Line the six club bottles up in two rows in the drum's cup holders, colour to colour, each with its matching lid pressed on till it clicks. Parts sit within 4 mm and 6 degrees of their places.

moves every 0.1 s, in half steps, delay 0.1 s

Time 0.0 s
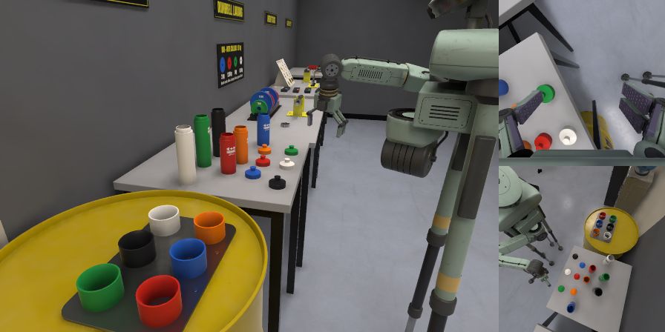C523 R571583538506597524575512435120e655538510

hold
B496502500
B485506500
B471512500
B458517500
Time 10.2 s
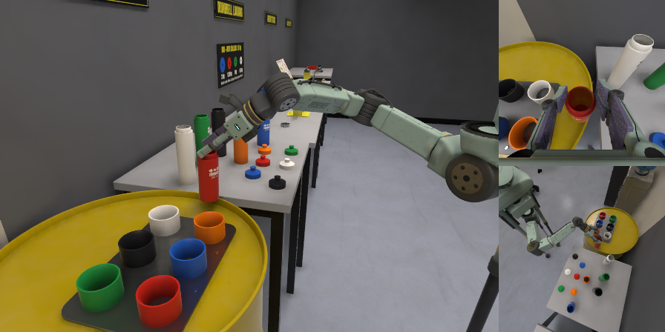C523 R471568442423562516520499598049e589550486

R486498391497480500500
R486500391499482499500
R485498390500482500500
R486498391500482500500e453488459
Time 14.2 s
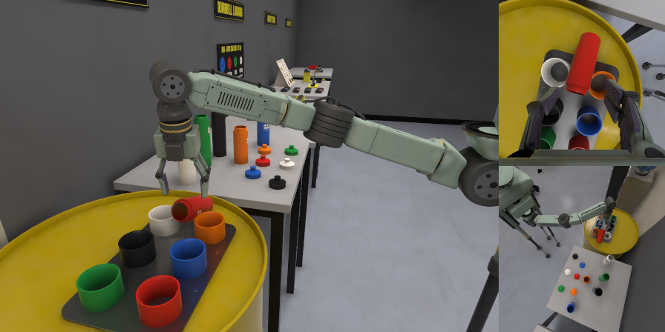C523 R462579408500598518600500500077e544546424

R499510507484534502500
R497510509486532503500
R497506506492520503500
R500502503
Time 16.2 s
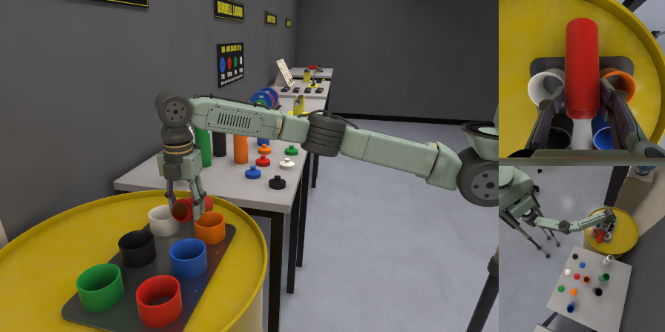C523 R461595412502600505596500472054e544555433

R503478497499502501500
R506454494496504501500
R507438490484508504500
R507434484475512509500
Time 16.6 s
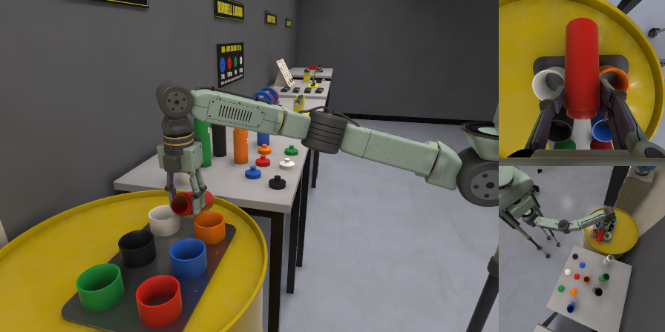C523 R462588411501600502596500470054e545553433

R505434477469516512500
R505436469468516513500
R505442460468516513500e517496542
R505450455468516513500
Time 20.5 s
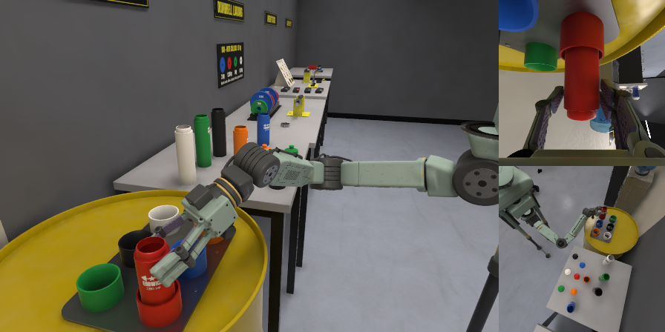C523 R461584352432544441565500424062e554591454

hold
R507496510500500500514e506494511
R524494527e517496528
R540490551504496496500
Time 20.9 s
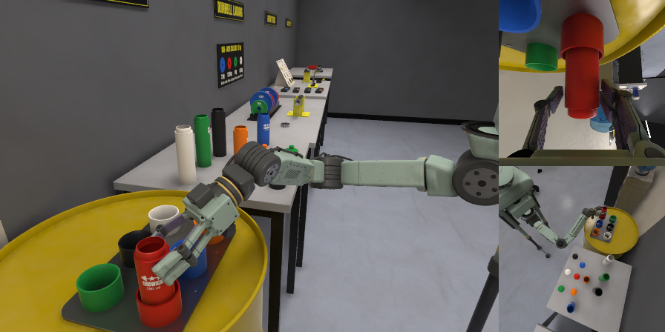C523 R462583354432544441565500424065e555591455

R553488575511488489500
R554486590518482481500
R555486601521478479500
R549486601522478477500e533452546
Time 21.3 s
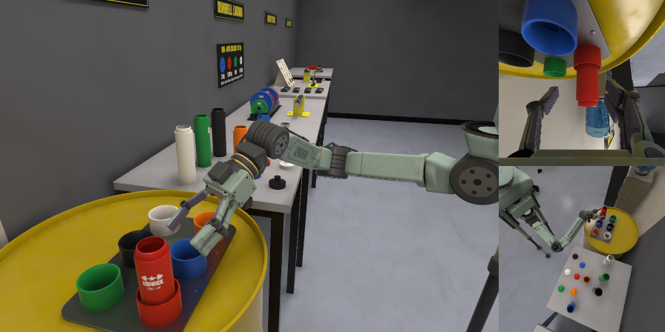C523 R473581370441555440572501430078e562587466

R543488604524476479500e530452538
R540486607525476480500e526456531
R538488610525478480500e523458525
R535488613527478481500e516452518
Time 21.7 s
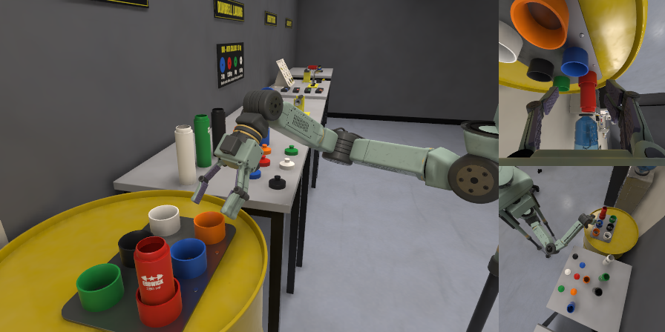C523 R481578389457570442581501441078e568579474

R532486613527476481500e514446514
R532488613528476483500e516448513
R531488614530478484500
R531488611530478487500
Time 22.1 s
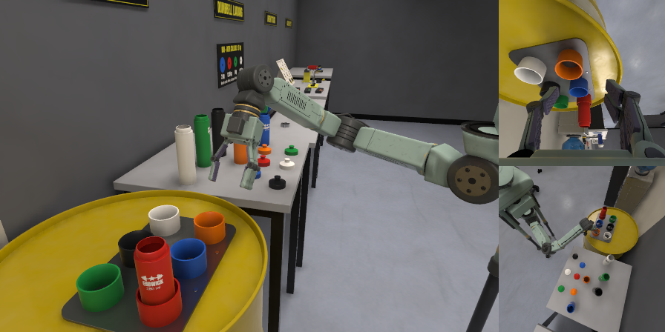C523 R488576413476584452589500455078e572569478

R531488614530478487500e520440508
R529488613530478490500e535416512
R529488610530478490500e542402508
R529486610531478491500e538412501
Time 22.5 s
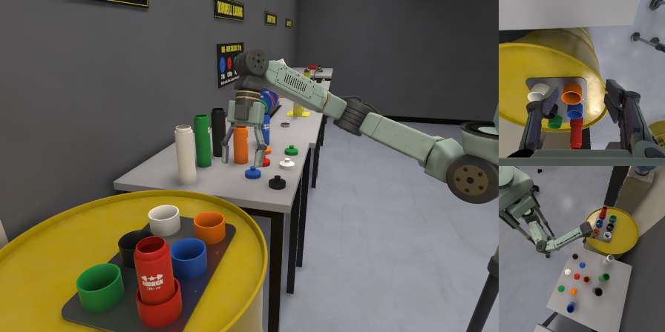C523 R495573440491595470596500473078e577556481

R528488611531480494500e530444501
R529488616531480494500e525464503
R531488614531478494500e524474504
R528486611531478497500e526476505
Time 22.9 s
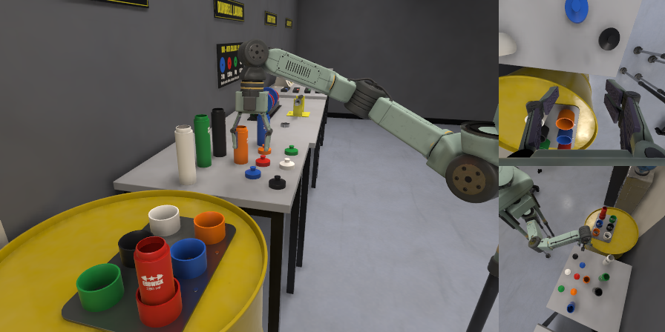C523 R500571461498599488599500486078e584543481

R526486610533478498500e531478508
R529488613533478498500e537480511
R528488611533478501500e543484514
R526488613531480503500e547488515
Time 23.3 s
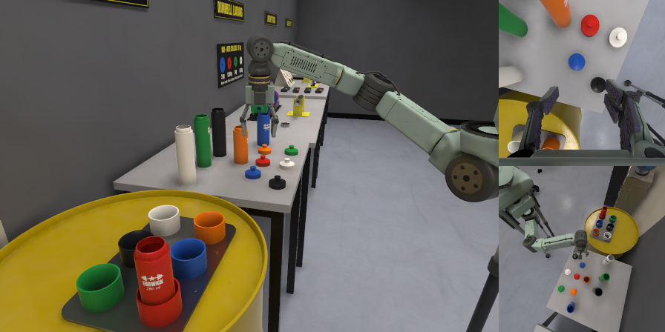C523 R507568488500599513600500504078e591538483

R525488612530480504500e548490517
R524490610531478505500
R524492613533478507500
R521494613531478508500
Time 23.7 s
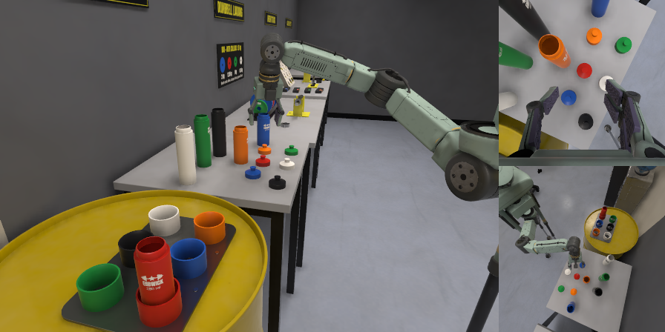C523 R512565512493594534598500520078e601536487

R519496612528478508500
R516498614530478510500
R515500613528480511500
R512502613530480512500e552526518
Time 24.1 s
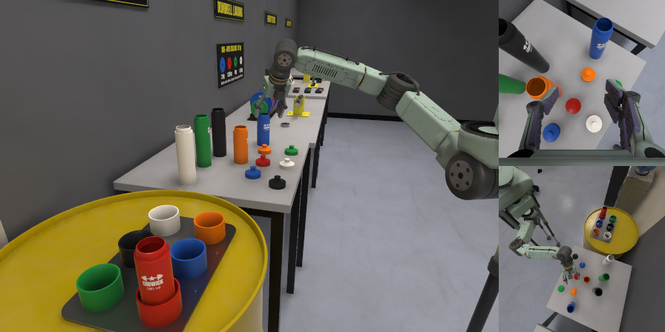C523 R516564536481584551593500536078e612539491

R508504612528478514500e552526515
R507506610527478515500
R507508613527478515500
R505510595523482514500
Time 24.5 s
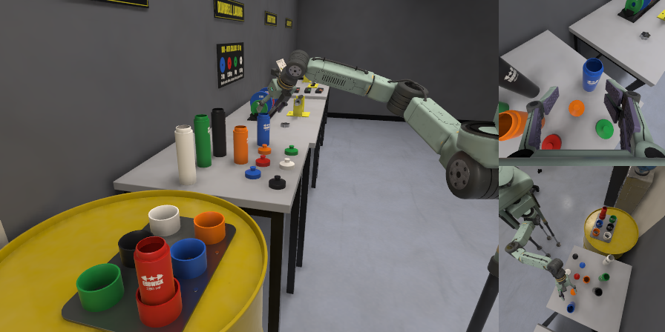C523 R518565557467572561588499548078e622545495

R502508569514490511500
R499504544507496507500
hold
R497502503
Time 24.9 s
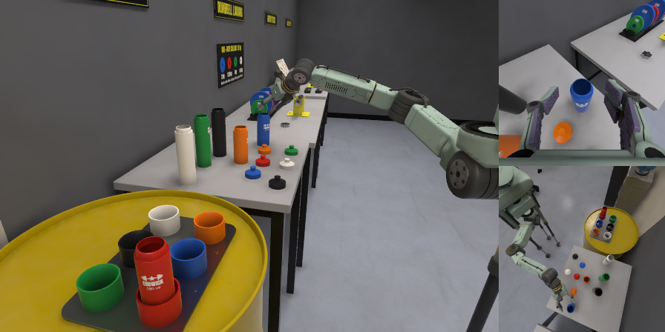C523 R519567573457562565583499555078e625552497

hold
hold
R493516510
R486532520
R479554530
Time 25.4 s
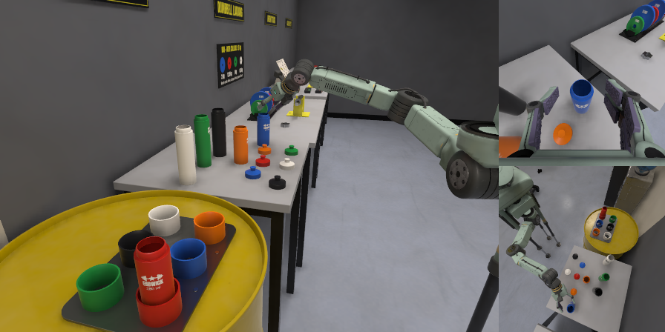C523 R519568574456562566583500555078e624553497

R478566534e473530502
R482572527e482532502
R489564517501500501462e492532503
R493552510e499526501
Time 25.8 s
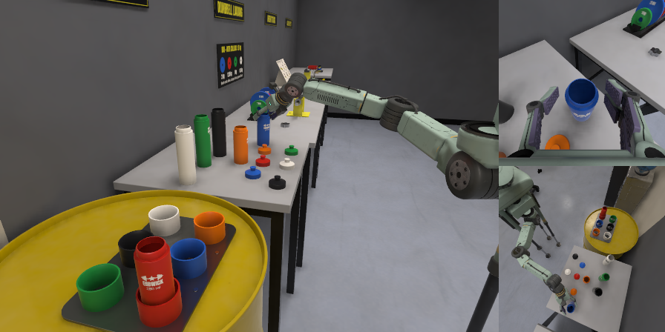C523 R514581580457562565583500555078e619559497

R496534504
R500518500
hold
hold
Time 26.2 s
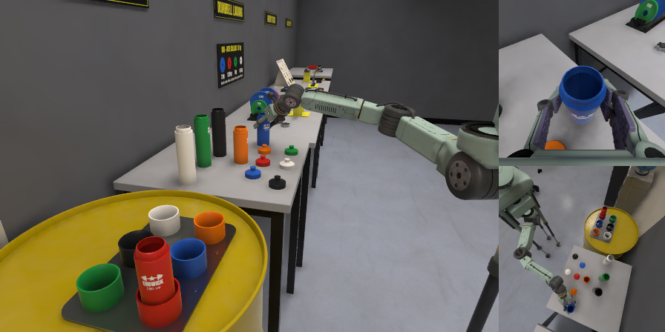C523 R513589582456561566583500556055e618564498

hold
R507478493500498500500
R515452484500496500500
R522426463500492500500
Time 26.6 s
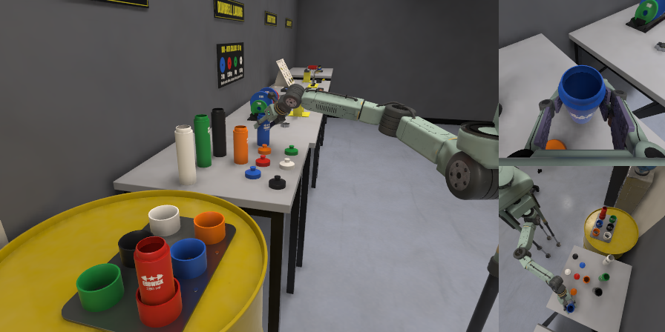C523 R513589581456561566583500556054e619563498

R521418442500486500500
R512424422499482499500
R502438407499480499500e544468495
R491454395500480500500e535474495
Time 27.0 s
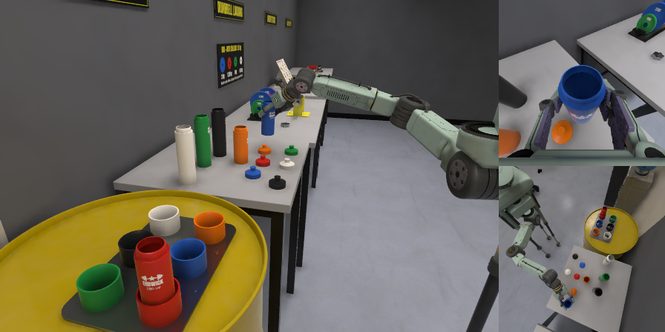C523 R518572570450561562578500563054e629556498

R485468390500482500500e531478494
R479482387497482500500e518484496
R474490384497480500500e511490497
R471494387499480499500e504494499
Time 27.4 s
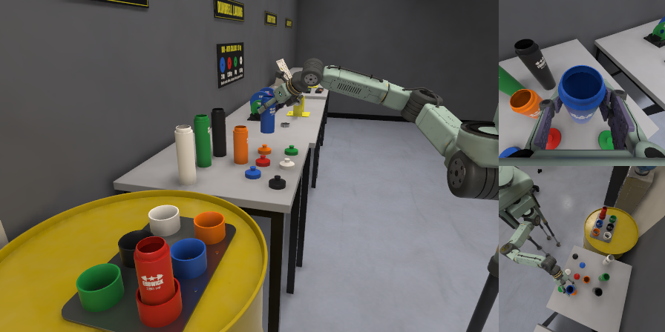C523 R515564547443561555569500573054e636552496

R469496386500482500500e499492499
R471498384500482500500e493492499
R471498384500480500500e490492499
R471498384499480499500e484492499
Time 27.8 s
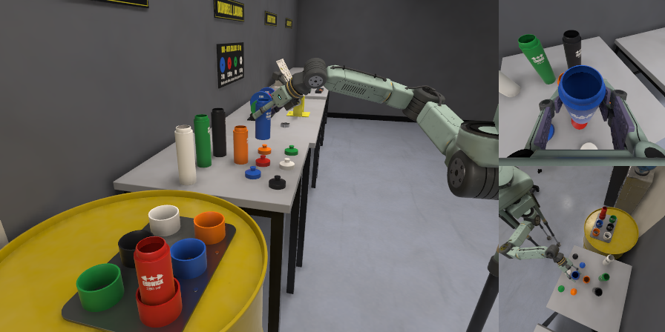C523 R510563523436561547559499581054e636550496

R471498384499482499500e479490499
R472498383497482500500e473490499
R472496386500480500500e469488497
R472496389500480500500e466490497
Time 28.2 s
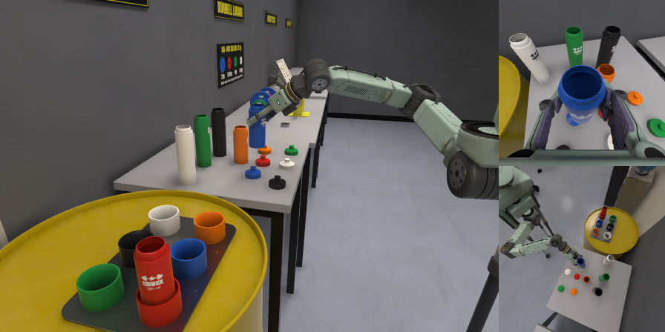C523 R504563498430561537547500588054e632548496

R472498389500482500500e462488496
R471498384500482500500e455486495
R472498386500482500500e452486492
R471498387497482500500e446486489
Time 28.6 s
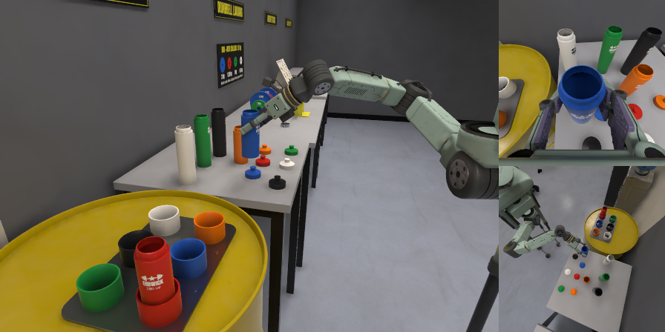C523 R499562477426561529536499593054e623545495

R469500389499480499500e443484486
R468502387500480500500
R468506390500482500500
R468506390499482501500
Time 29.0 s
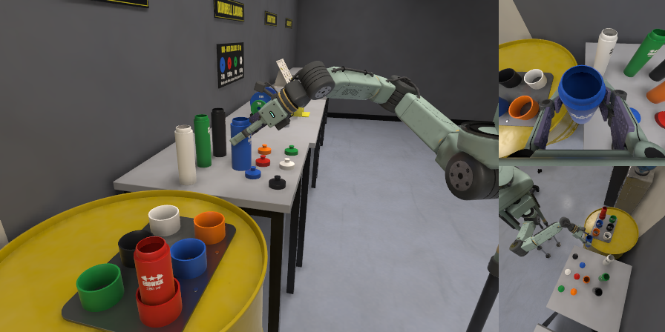C523 R492562450423562517521499598054e611541492

R467508391499482501500e429492472
R464510389500482500500e428488468
R462510390500482500500e426492464
R461512389500480500500e426498461
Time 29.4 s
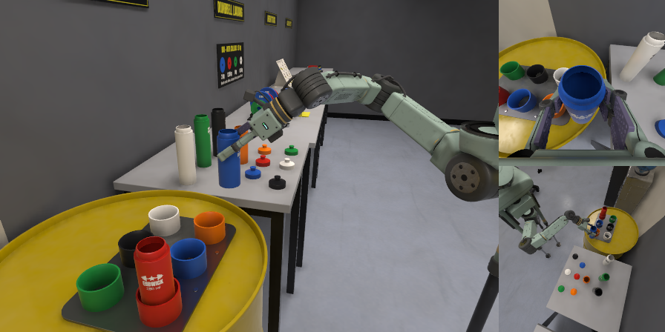C523 R484564427422562507509500600054e595539486

R461514391500480500500e426502458
R461514394499482501500e429504455
R460516393499482501500e429506450
R458518394500482500500e430508445
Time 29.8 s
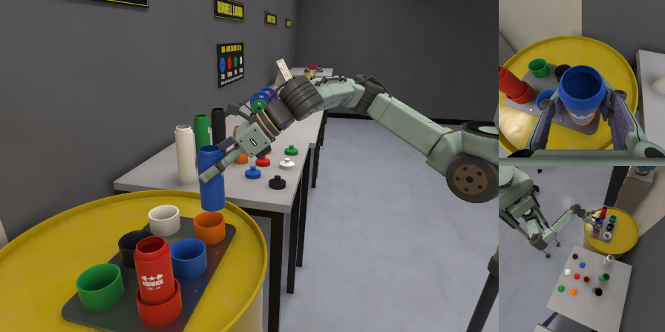C523 R477566406421562498497500600054e579539477

R461514400500482500500e436510445
R470512420499488501500e450510454
R478508445499494501500
R490502473
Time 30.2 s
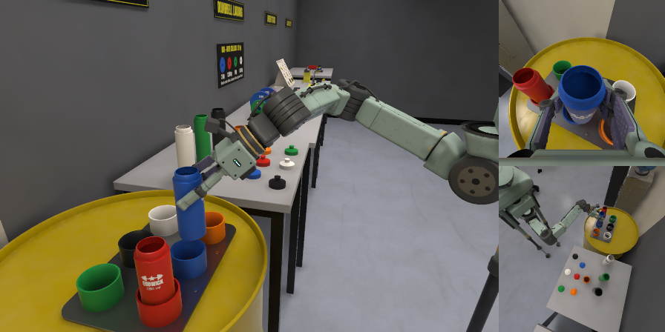C523 R468570383422562487484500599054e566541465

R497500492500498500500
hold
hold
hold
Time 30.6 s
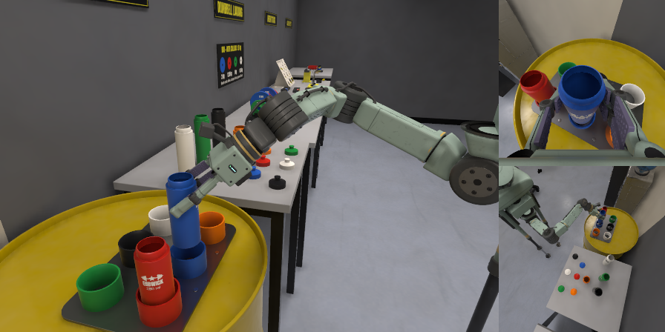C523 R467571379422562486482500598054e564541463

hold
R500524500
R500548500
R499566501
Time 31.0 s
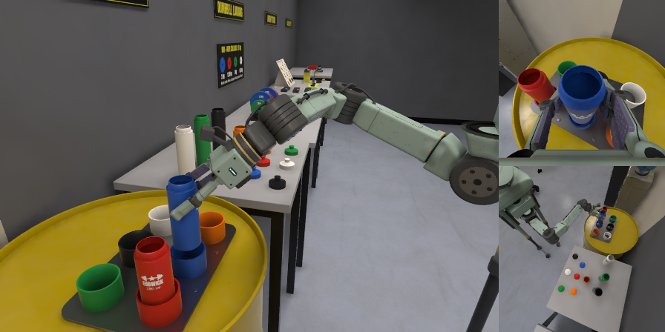C523 R467574379423562486482500598054e564542463

R500568503
R501556501e496522504
R501534499
R501514499
